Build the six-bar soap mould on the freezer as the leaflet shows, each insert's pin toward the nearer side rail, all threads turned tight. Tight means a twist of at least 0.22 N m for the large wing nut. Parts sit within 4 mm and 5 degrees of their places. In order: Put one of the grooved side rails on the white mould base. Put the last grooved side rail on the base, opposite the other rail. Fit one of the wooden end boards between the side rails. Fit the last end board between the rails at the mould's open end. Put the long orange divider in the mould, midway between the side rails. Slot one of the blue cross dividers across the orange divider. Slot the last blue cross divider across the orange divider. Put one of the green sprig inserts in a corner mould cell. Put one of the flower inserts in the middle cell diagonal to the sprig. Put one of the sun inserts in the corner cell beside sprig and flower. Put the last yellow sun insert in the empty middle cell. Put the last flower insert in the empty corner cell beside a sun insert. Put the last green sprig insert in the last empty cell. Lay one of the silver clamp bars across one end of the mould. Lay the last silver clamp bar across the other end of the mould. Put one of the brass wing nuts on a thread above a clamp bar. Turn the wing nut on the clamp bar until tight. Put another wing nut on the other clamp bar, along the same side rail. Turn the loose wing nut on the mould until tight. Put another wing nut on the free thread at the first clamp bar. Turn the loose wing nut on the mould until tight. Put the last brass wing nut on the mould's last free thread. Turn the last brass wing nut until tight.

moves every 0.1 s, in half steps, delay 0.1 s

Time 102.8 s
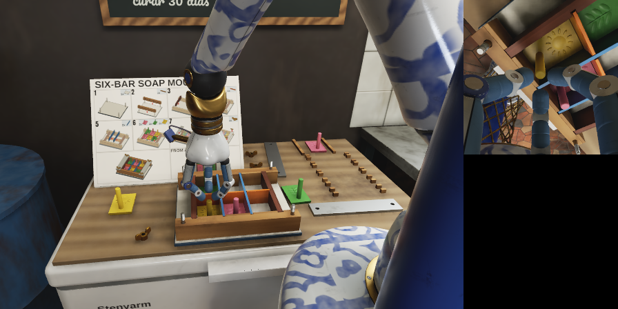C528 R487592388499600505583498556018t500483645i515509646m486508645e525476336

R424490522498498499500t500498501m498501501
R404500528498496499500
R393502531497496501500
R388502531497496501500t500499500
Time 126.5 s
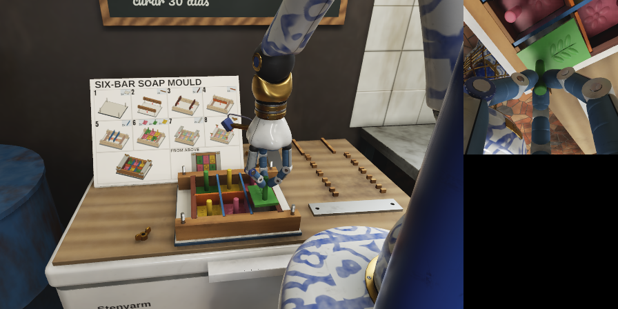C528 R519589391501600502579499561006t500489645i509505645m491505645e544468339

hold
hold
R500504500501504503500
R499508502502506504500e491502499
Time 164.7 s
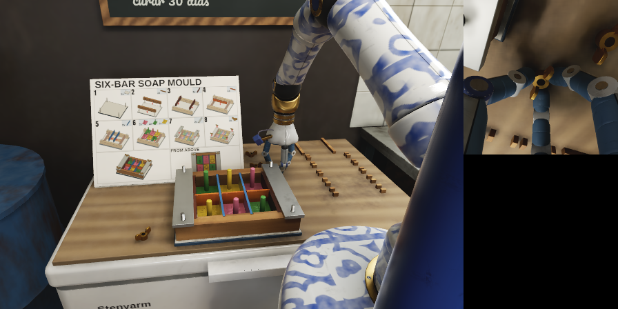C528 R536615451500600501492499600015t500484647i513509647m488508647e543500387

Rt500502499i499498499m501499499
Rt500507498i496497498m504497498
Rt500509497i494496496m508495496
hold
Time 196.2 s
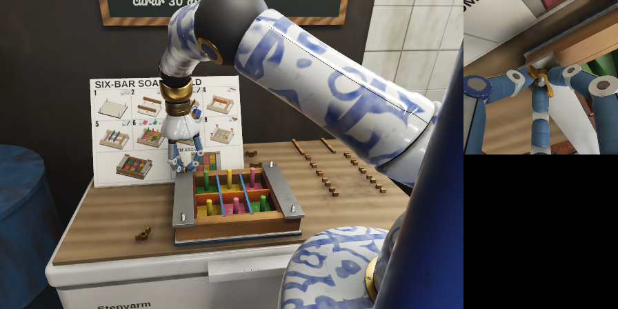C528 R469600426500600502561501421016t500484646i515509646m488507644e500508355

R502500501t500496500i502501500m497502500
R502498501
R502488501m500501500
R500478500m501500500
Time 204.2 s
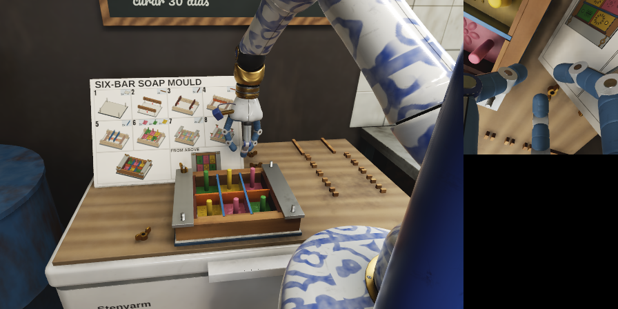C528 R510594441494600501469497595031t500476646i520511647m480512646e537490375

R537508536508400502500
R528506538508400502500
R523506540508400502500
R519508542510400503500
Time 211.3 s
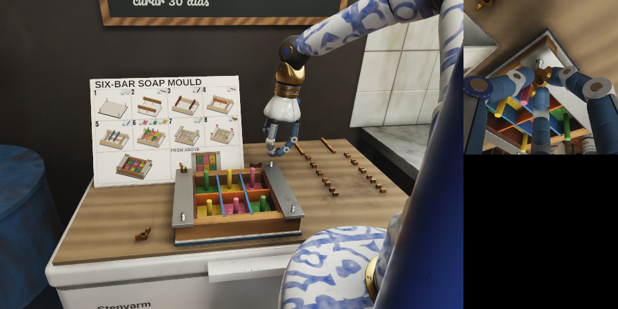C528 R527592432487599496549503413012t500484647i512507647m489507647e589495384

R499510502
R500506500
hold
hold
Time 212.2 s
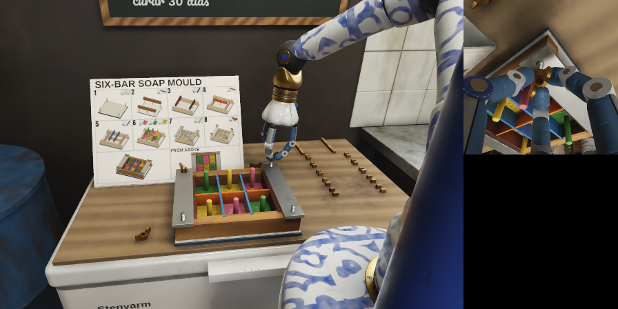C528 R527595432488599495549501413012t500484647i512507647m489507647e587496386

R500514500
R501514498
R500512500
R500508500
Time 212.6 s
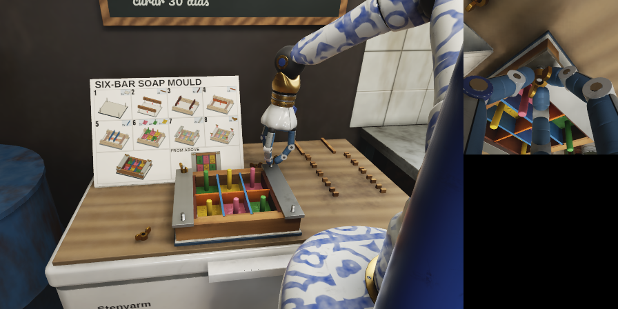C528 R527598432488599495549501413012t500484647i512507647m489507647e587498387

R500504500i493493495m503497498
hold
hold
R500500500500530500500t500504498i496496498m502498499
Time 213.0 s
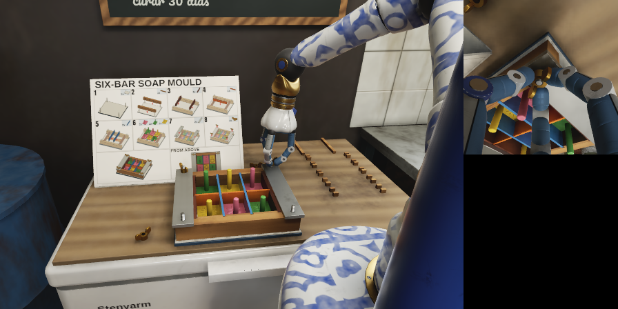C528 R527599432488599495549501413012t500484647i512506647m488507647e587498387

R500500500500564500500t500499500i500500501m501500500
R498500499500588500500i501501500m499500500
R498500499500604500500t500499500
R497500501502612501500
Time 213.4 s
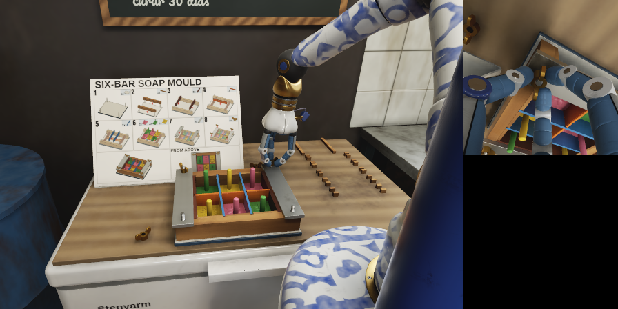C528 R527599432487599502492500400015t500483647i513507647m489510647e582491382

R496500500503614499500
R496500502500612500500t500501500m498497500
R498500503500614500500m497496500
R498500503500614500500
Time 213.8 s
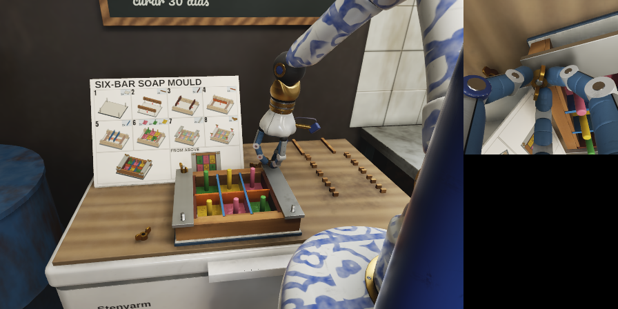C528 R526599433492599511421500439015t500483647i513508647m489510646e570484377

R498500503501612498500m496495500
R500500504501614498500
R500500504500614500500m495495501
R500500504502614501500m495495501
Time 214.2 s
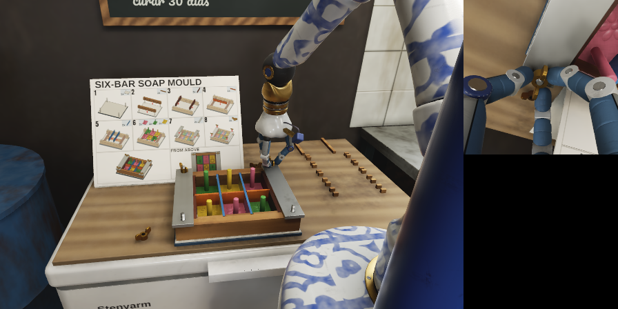C528 R526599433502599513402500518015t500483647i513508647m489509646e557482374

R502500504501614498500m495495501
R502500504501614498500t500502499
R502500504500614500500m496495500
R503500502500612500500m496496500
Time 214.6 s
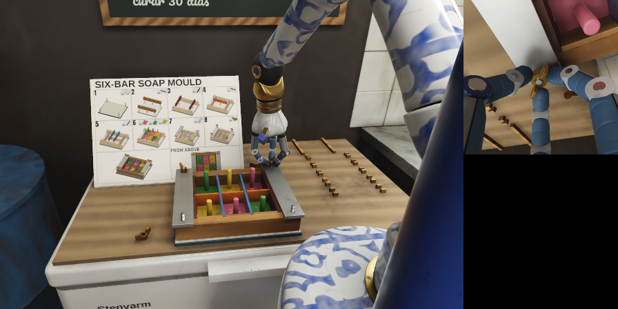C528 R527599434511599507448500585016t500482648i513508647m487507647e548484373

R503500502500612500500t500503499
R503500502500614500500
R504500500500612500500t500504499
R503500499500612500500m498497500
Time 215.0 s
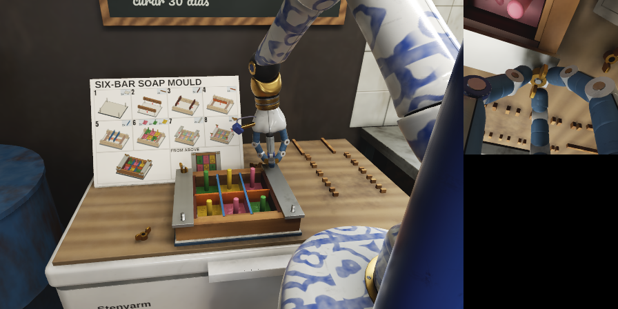C528 R527599434512599497527500596017t500482648i513507647m486507647e542487375

R503500499502612501500
R503500499502612501500t500505498m499497500
R504500498500612500500
R503500499500612500500m500497500
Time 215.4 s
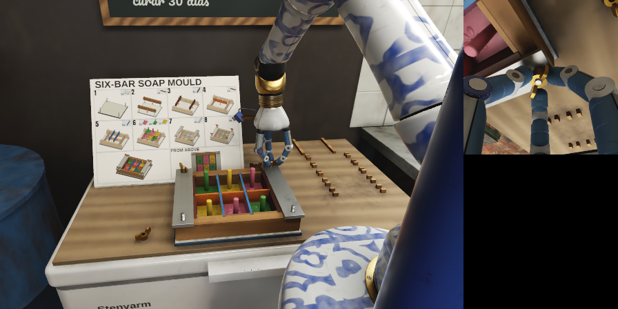C528 R528599434506599490590499544017t500483648i513507647m485507647e539489376

R503500499500610500500t500503498i502501500m498498500
R501500498502596501500t500498498i506504500m494501499
R501500498502578501500t500498498i506503500m494502499
R499498497500544500500t500498498m494501499
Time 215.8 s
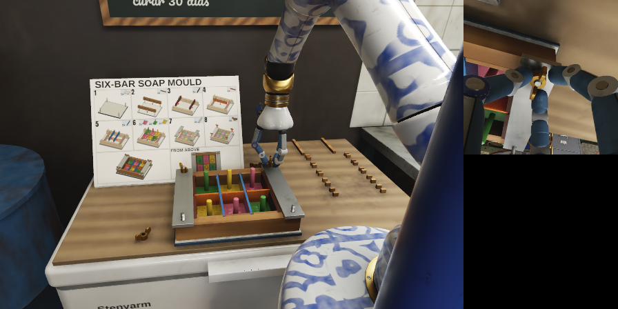C528 R528599434497599490597500475023t500481646i517510647m482509646e537489374

R498498499500516500500t500498500m495501500
Rt500498501
hold
R500498500m500499500
R498488499505498499500m501499500
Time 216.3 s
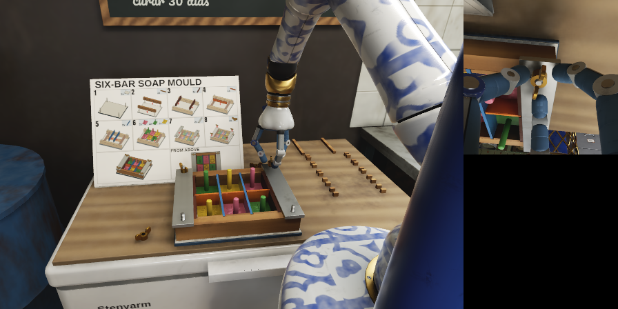C528 R528599433497599490595500468029t500479646i519511647m478511647e537489374

R498478496512498496500i499500499m502498499
R498474496516490493500m503498499
R498476496515474495500m503499500
R498486499511440497500m502501500
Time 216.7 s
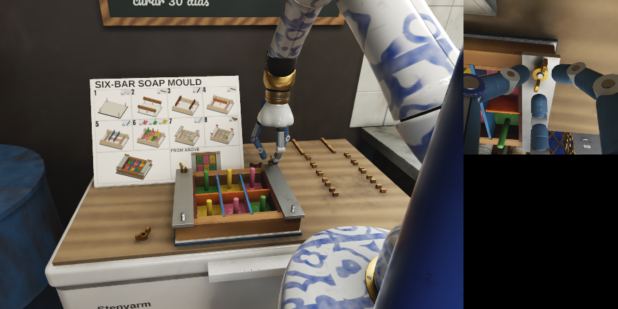C528 R528595433500600498597500474027t500479646i518510646m479510646e537484368

R503494499504408498500
R502498501500394500500
R502500501498390499500
R502500501500388500500
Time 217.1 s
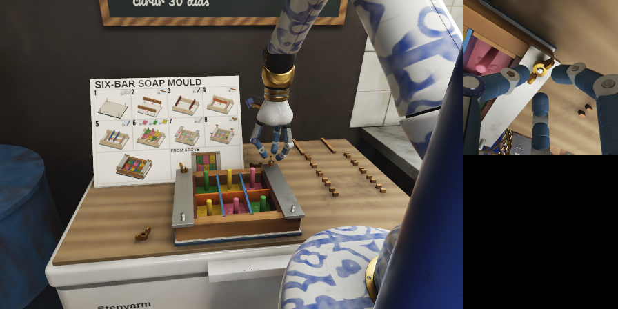C528 R528594433501600501592499539027t500479646i518510646m481511646e542482369

R502500501500388500500
R502500501498388499500
R502500501498388499500
R499500502500390500500
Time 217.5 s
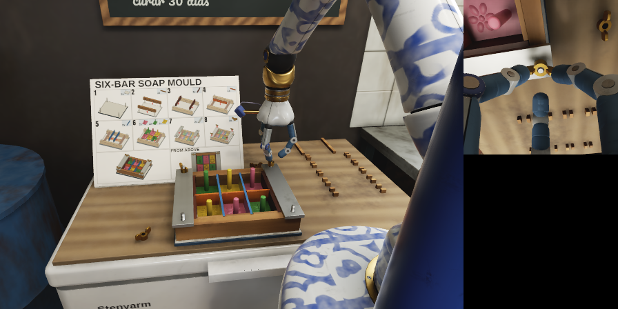C528 R528594433501600501533499594027t500479646i518510646m481511646e548482371

R499498502500390500500
R500498500498388499500
R500500500498390499500
R499500502500390500500
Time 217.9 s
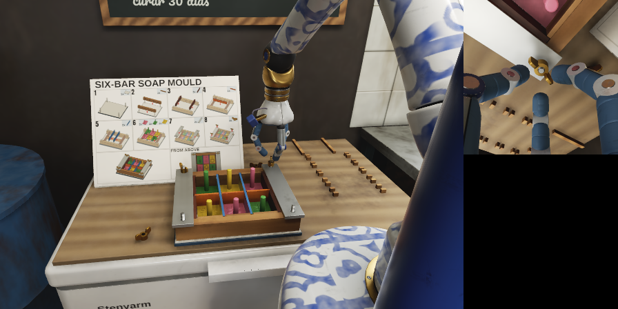C528 R528594433501600501454499589027t500479646i518510646m481511646e554482373

R499500502500388500500
R500500500498388499500
R500500500498388499500
R500500500500390500500
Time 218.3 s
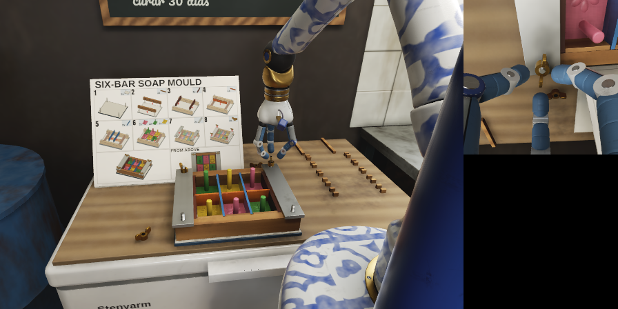C528 R527594434500600501403500526027t500479646i518510646m481511646e559483375

R498500499500390500500
R498500499500388500500
R498500499500388500500
R500500500498388499500
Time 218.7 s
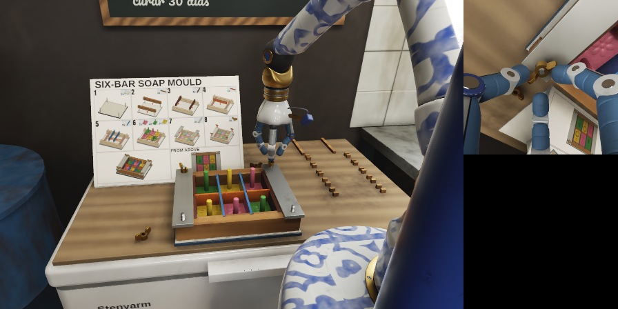C528 R527594433500600501415500447027t500479646i518510646m481511646e565484378

R500498500498390499500
R498500499500390500500
R499500497500388500500
R500500496500388500500
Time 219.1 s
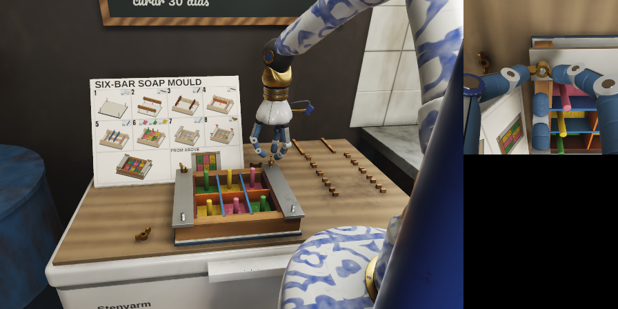C528 R526594433500600501481501402027t500479646i518510646m481511646e571487380

R501502498500394500500
R500510500500426500500
R500520500500460500500t500502500i499499500m502499500e516520517
R500524500500482500500t500504500i497498500m503498500
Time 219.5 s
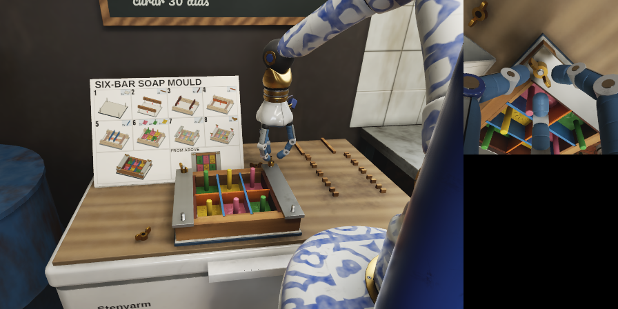C528 R526595433500600501544501410027t500479646i518510646m481511646e576491383

R500522500500500500500t500504500m503498500
R500514500500530500500t500504500i496498500m504498500
R500506500500562500500t500504499i495497498m505497498
R502500501500590500500t500512494i485491492m515492492
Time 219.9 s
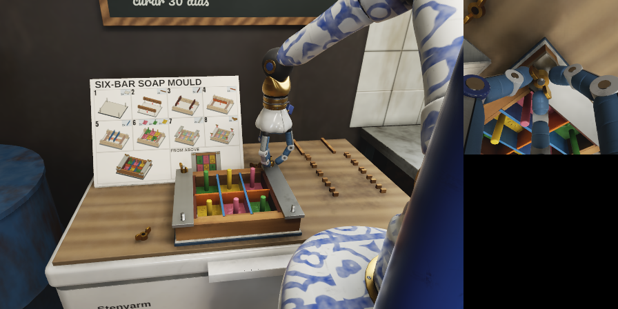C528 R526599433500600500535500406018t500483646i515508646m485508646e575491384

R502500501500608500500t500520489i477487484m523487484
R502500501502614501500t500520489i476486483m523488484
R502500501502616501500t500516491i479487485m519491488
R502502501500616500500t500513493i482488488m517493489
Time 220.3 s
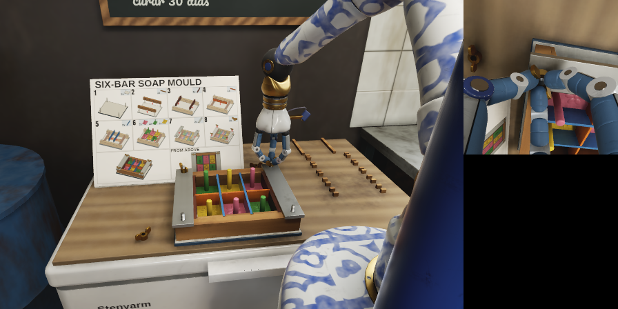C528 R526599433500600501458501409006t500490644i510507644m490503643e568488381

R502502501500616500500t500511494i484489490m515494491
R503502502500616500500t500506497i486491492m513495493
R503502502500616500500t500505498i488492493m511496494
R503502502500616500500t500503498i490493494m509497495
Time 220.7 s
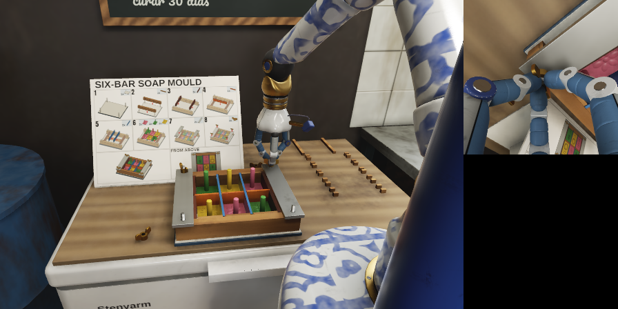C528 R527599433500600500404500472004t500492643i510507644m491503643e561486379

R503504499500616500500t500501499i491495495m507498496
R503504499500616500500t500499500i493496497m504499498
R503504499500616500500i494497498m503500499
R503504499500616500500t500499501i495497498
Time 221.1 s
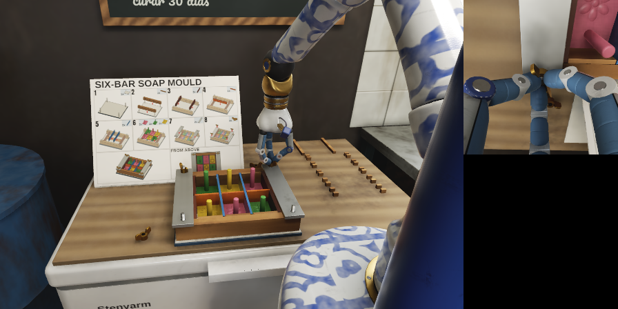C528 R527599434500600501416499554004t500491643i511506644m491503643e555484376

R503504499501616498500m502501499
R501504498501616498500i495498498
R501504498500616500500t500499501i495499498m501501500
R501504498500616500500t500500501i494499498
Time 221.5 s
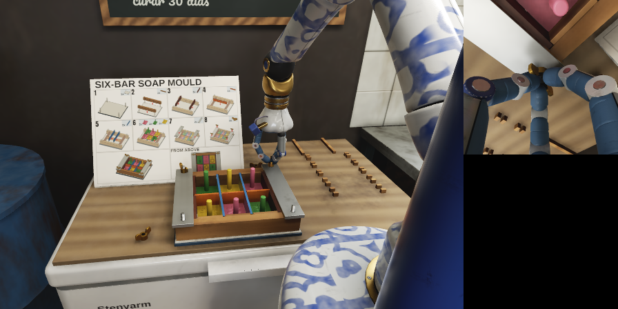C528 R528599433500600501485499599005t500491643i512505645m491503643e549484374

R499506497500616500500i495499498
R498506499500614500500t500499501i495500499m501501500
R498506499500616500500t500498501i497500499m499502501
R497506501500616500500t500497501i498501500m498503501
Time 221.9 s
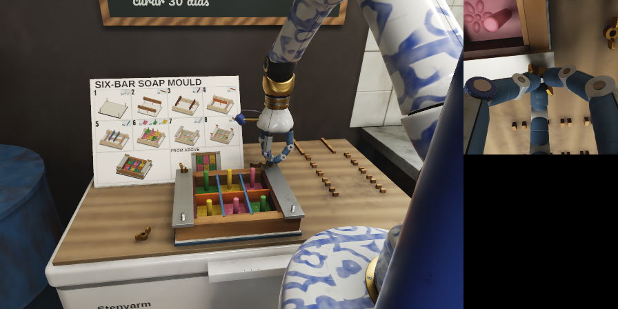C528 R528599433500600501565499576005t500491644i512505645m491503644e542484371

R497506501500616500500t500496502i499502501m498503502
R497506501500616500500i500502501m498503502
R497506501500616500500t500497502m500502501
R499506502500616500500
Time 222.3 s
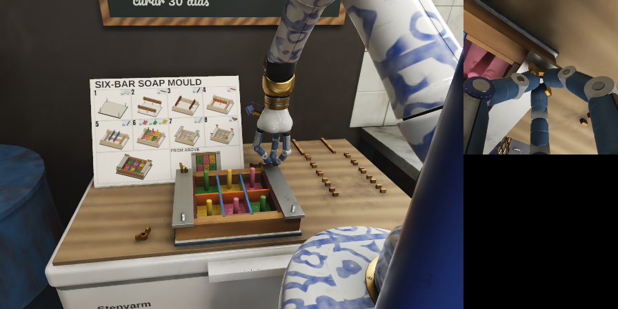C528 R528598433500600501600500501008t500490644i511506645m488505646e535485369

R498508503500616500500t500496502m500502500
R500508504498616499500
R500506504498614499500i501501501
R501508503500600500500t500494502i502502501m498502501
